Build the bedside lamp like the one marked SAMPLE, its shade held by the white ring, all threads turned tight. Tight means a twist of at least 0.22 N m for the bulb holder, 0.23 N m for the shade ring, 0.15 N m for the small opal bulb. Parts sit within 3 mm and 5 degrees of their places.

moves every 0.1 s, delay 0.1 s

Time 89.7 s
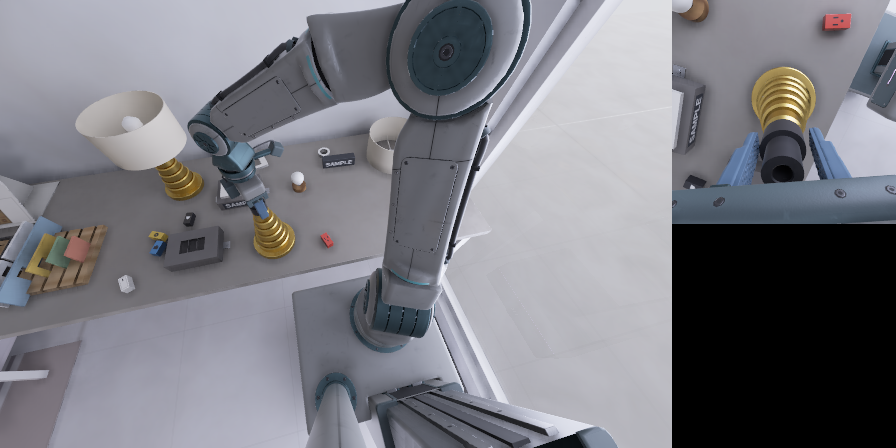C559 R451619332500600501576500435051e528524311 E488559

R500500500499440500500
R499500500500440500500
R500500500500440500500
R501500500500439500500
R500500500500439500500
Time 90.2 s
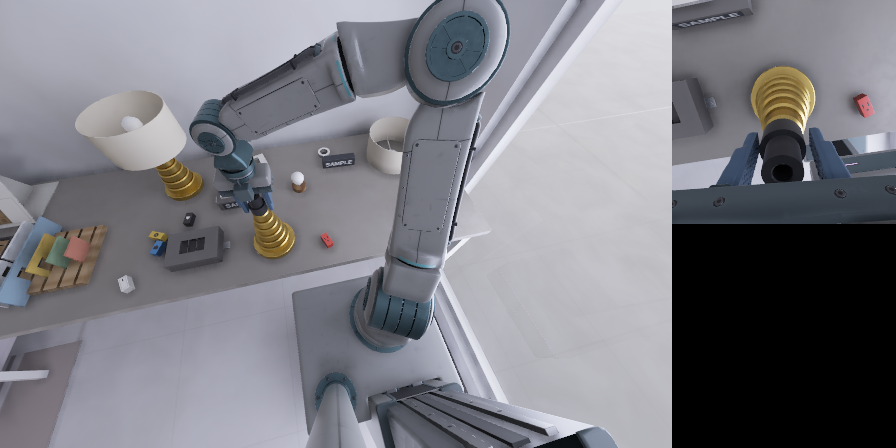C559 R451619333500600500593500536051e535534329 E488559

R500500500500440500500
R500500500500453500500e505526529
R500500500500476500500
R500500500500493500496
R500500499
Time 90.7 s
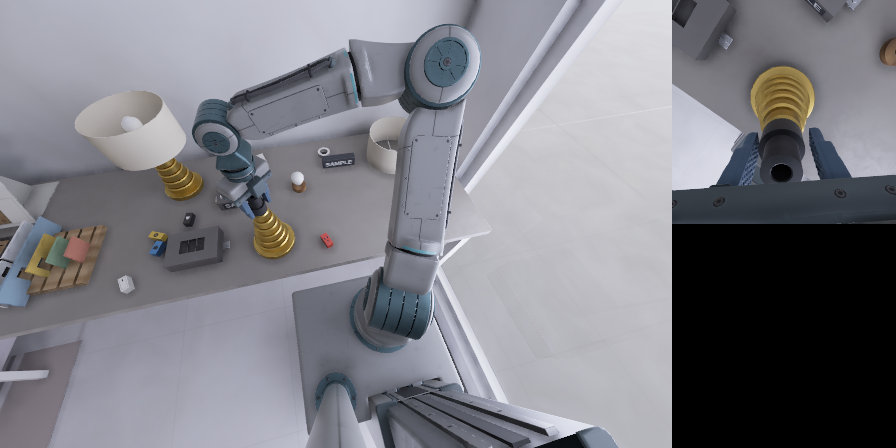C559 R451619332500600500553500585051e537544340 E488559

hold
R500500500500501500496
hold
R500500500500500500496
hold
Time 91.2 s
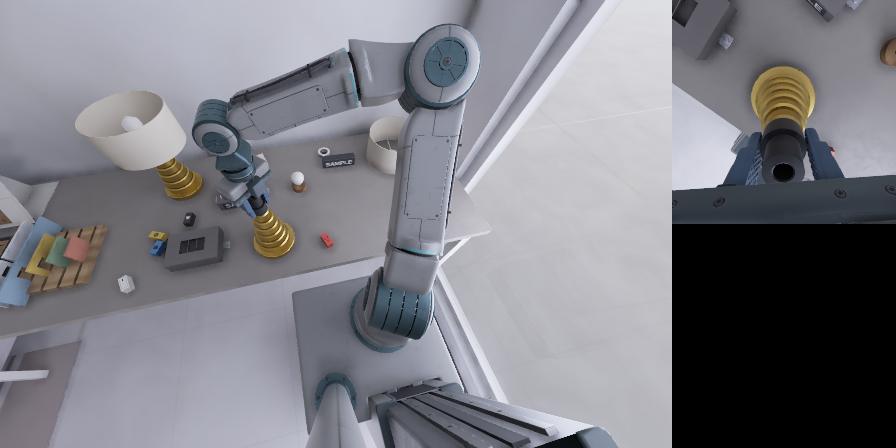C559 R451619332500600500553500585041e537544340 E488559

R500500501500500500496
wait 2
R500500500500513500500
R501500500500535500500
R501501500500553500500
R501501501500560500500
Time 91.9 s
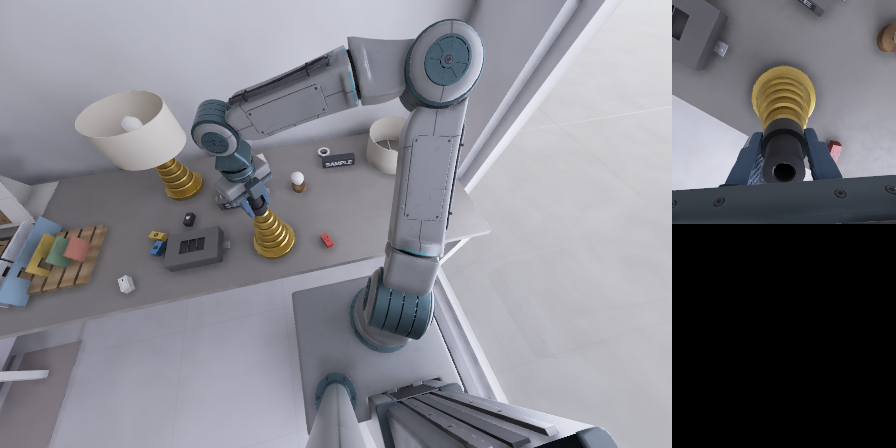C559 R451619332500600500576500564040e536538333 E488559

R501501501500561500500
R501501501500561499500
R501501501500561499500
R501501501501562499500
R502501501501562499500
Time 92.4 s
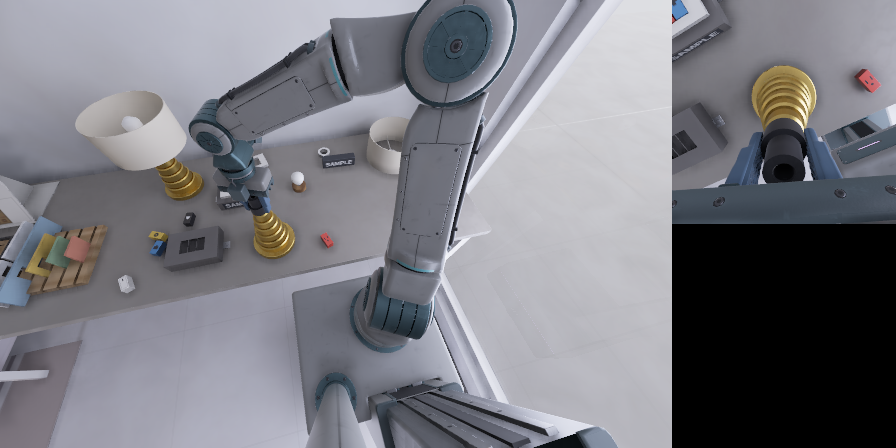C559 R450619332499600500593500464040e529526315 E488559

R502501501500561499500
R502501501500561499500
R502501501500561499500e489494480
R502501500500561499500
R502501500500561499500
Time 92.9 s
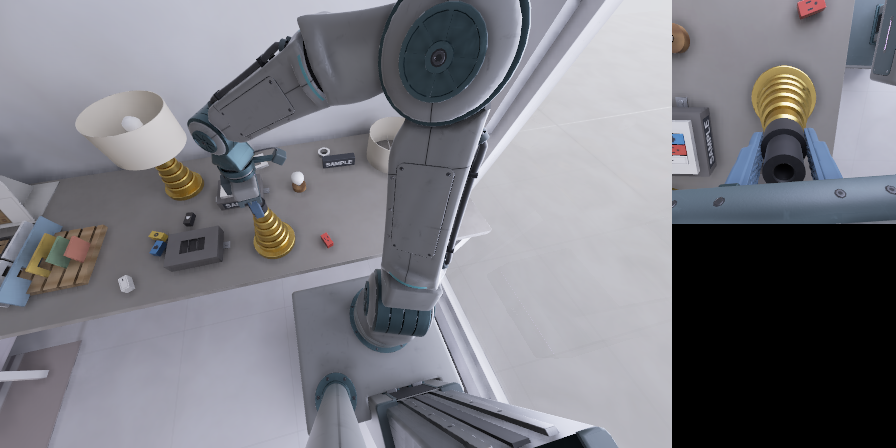C559 R450619333499600500513500401040e523521302 E488559

R502501500500561499500
R502501500500561499500
R502501500500561499500
R502501500500561499500
R502501500500561499500
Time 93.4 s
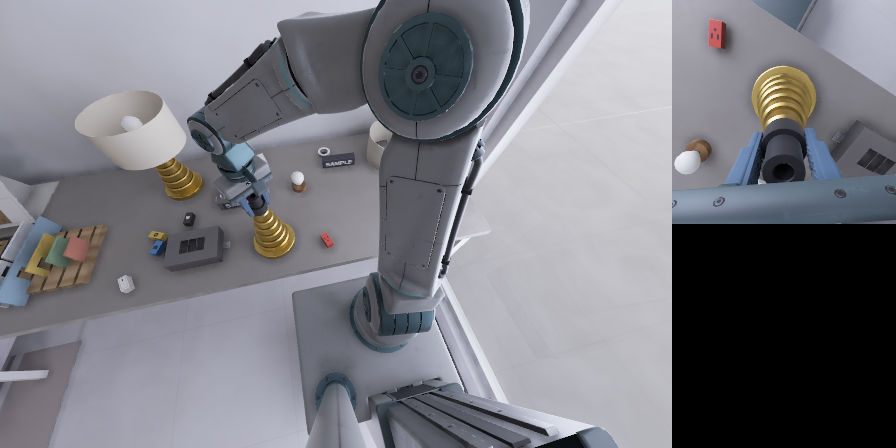C559 R450619333499600500419500441040e520520296 E488559

R502501500500561499500e497499498
R501501500500561499500
R501501500500561499500
R501501500500561499500
R501501500500560499500
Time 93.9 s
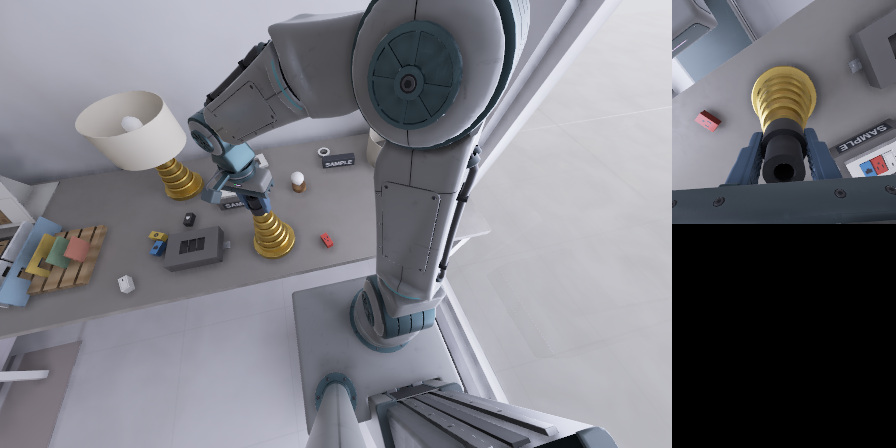C559 R450619333499600500406499533040e518520295 E488559

R501501500500548499500
R500501500500525499500
hold
hold
R500501500500500500500
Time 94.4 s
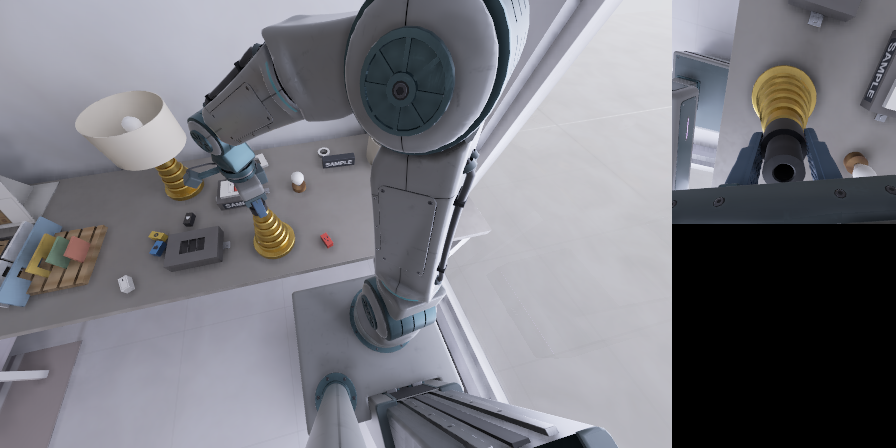C559 R450619333500600500445500584040e517520293 E488559

hold
hold
R500501500500499500510
hold
hold
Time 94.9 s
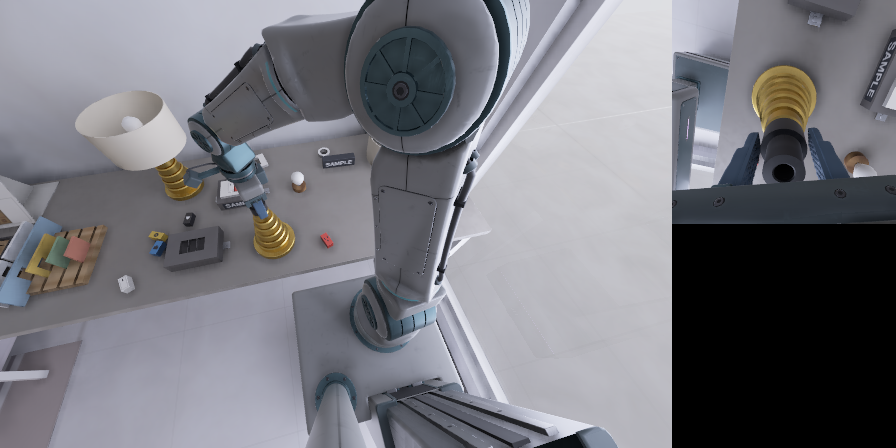C559 R450620333500600500445500584050e517520293 E488559

hold
R500500500500487500500
R500500500500464500500
R500500500500447500500
R501500500499441500500e504501507
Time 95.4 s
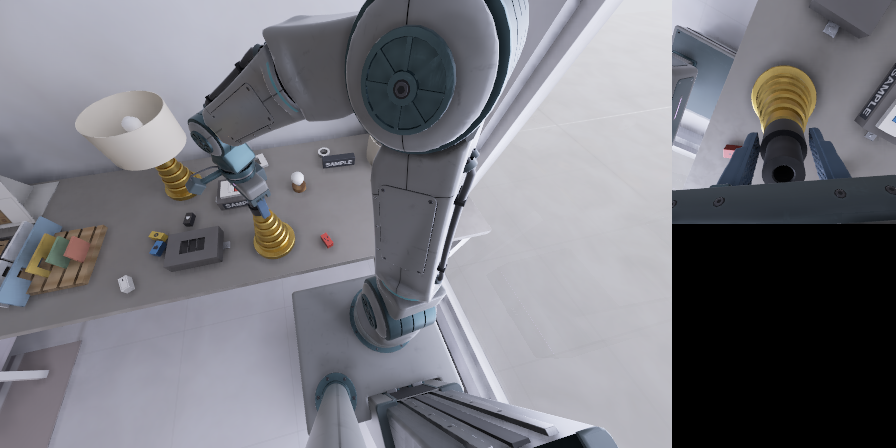C559 R450620333500600501416499554050e518520294 E488559

R501500500499440500500
R501500501500439500500
R500499500500439500500
R500499499500439500500
R500500500500440500500e505502509
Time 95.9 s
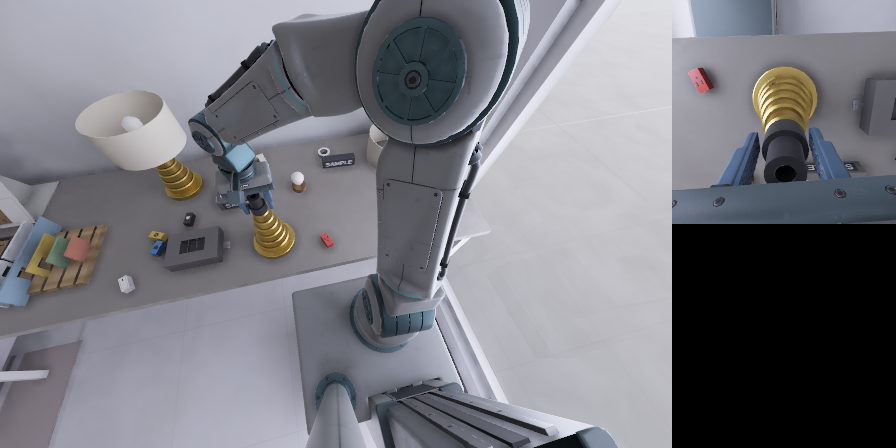C559 R450620333500600500408500461050e519520296 E488559

R500500500500440500500
R500500500499440500500
R500500500499439500500
R500500500500439500500
R500500500500440500500e509505515
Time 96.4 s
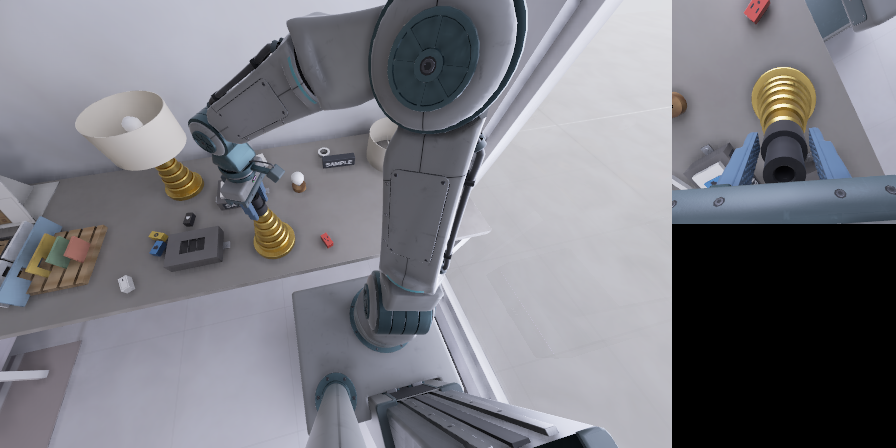C559 R450620333500600500490500401050e522521301 E488559

R501500500500440500500
R501500500500440500500
R500500500500439500500e513510527
R500500500500439500500
R500500501500440500500
